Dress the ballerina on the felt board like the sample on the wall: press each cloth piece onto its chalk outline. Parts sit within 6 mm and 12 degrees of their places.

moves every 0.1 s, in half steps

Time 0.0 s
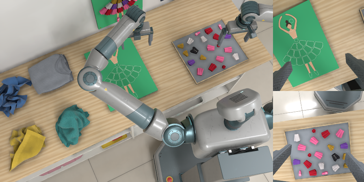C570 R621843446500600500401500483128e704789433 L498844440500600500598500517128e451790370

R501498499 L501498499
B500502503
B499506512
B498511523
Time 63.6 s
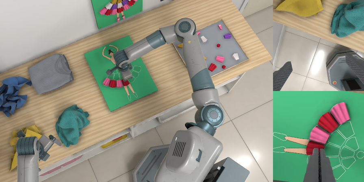C570 R482904419500600500455500589002e559816445 L401844298500600500558500581128e417790215

R571446517500492500540
R603460527500488500540
R632480535500484500518
R647490539500482500500
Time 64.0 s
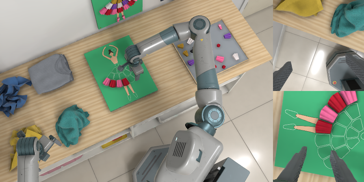C570 R498898423500600500449499586056e575814448 L401844298500600500558500581128e417790215

R656498539499480499500e664518500
R658500539499478499500e663520487
R658500539499476499500
R658502539501474499500
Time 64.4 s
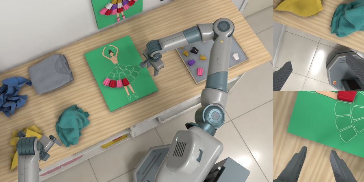C570 R524898430499600500439500579056e604818446 L401844298500600500558500581128e417790215

R658502539501474499500
R658502539501474499500
R658502539500474497500
R660502541500474497500
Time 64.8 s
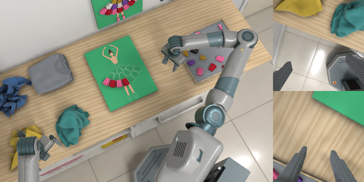C570 R550898437499600500427499569056e632826437 L401844298500600500558500581128e417790215

R660502541500472497500
R660502541501472499500
R657502541501474499500e614552399
R657502541501474499500e603552396
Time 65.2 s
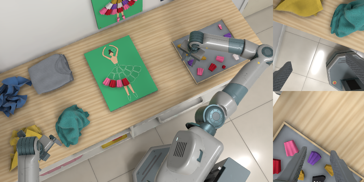C570 R576899444499600500418499557056e655834420 L401844298500600500558500581128e417790216

R657500541501476499500e586548399
R658502539500476497500e579538401
R658504539500478497500e566528408
R657506541501478499500e555526414
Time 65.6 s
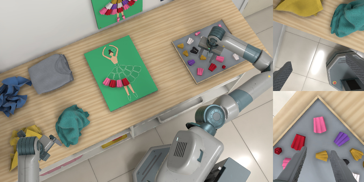C570 R602900450499600500411499545056e669842403 L401844298500600500558500581128e416790216

R647514539501480499500e544516428
R630524534501484499500e534516438
R596536525501488499500
R564540518501492499500
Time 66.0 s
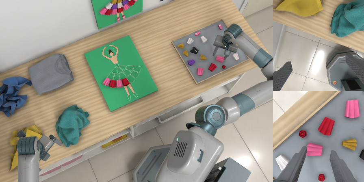C570 R622904456499600500407499537056e676845391 L402843298500600500558500581128e416790216

R533530510
R514516503
hold
R501498499501500499500
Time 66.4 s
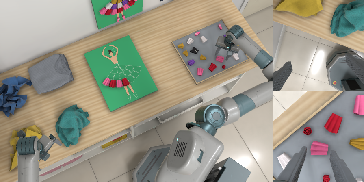C570 R625907457500600500406500535056e677845390 L401844298500600500558500581128e416790216

hold
hold
R500498497
R500500497
R500516497
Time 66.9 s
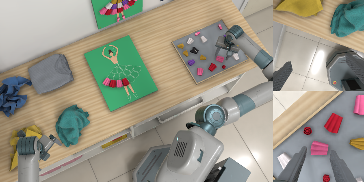C570 R625907457500600500406500535056e677845390 L401844298500600500558500581128e416790216

R499530496500502500500
R500536497e497508503
R500532497e497514500
R499520499e497508503
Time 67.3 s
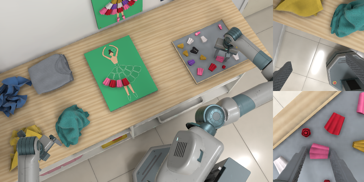C570 R625913457500600500407500536056e677846390 L401844298500600500558500581128e416790216

R499510499500500500482e499504501
R500502497
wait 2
R501500499501500501494
hold
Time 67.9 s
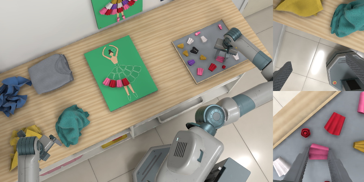C570 R625914457500600500407500536043e677847390 L401844298500600500558500581128e416790216

hold
R500500497500500500500
hold
hold
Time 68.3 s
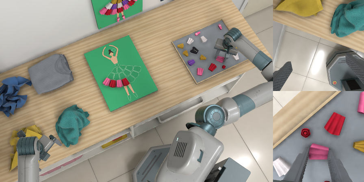C570 R625914457500600500407500536043e677847390 L401844298500600500558500581128e416790216

R500480497
R499460499
R490438496500502500500e499492507
R475428492
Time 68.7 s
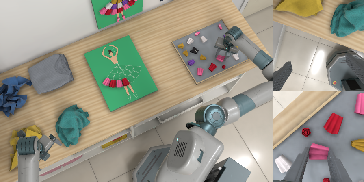C570 R624909457500600500407500536043e677846390 L401844298500600500558500581128e416790216

R439434482500506500500
R402446473500508500500e473484552
R371466465500510500500e462482569
R351480459500512500500e446484585
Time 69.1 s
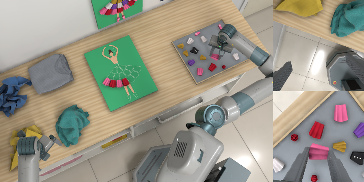C570 R611900453500600501408500540043e673843397 L401844298500600500558500581128e416790216

R343490457499514501500
R339494455499514501500
R340498454499516501500
R340498454499516501500
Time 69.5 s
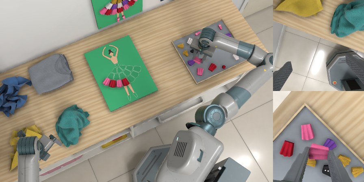C570 R585899447501600500412501547043e662838413 L401844298500600500558500581128e416790216

R337498454500516503500
R337498454500516503500
R337498454500518503500
R337498454500518503500
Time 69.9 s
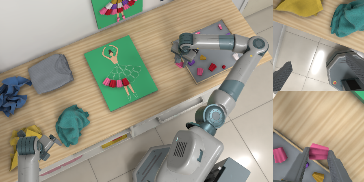C570 R558899440501600501417501556043e642829431 L401844298500600500558500581128e416790216

R336498455500518503500e336444582
R337498457499516501500
R337498457499516501500
R339498455500516503500
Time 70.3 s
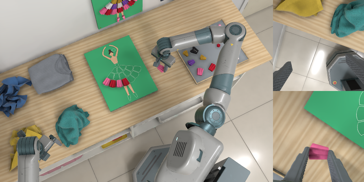C570 R531899433501600500423501563043e614820444 L401844298500600500558500581128e417790216

R339500455500516503500
R340500457500514503500
R349506459501512501500e332478508
R364514461500510503500
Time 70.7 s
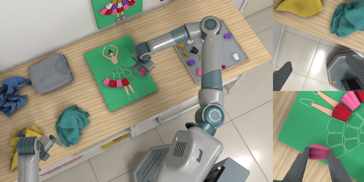C570 R505899426501600500428501570043e585815448 L401844298500600500558500581128e417790215

R397524471501508501500
R429530480
R462524490
hold
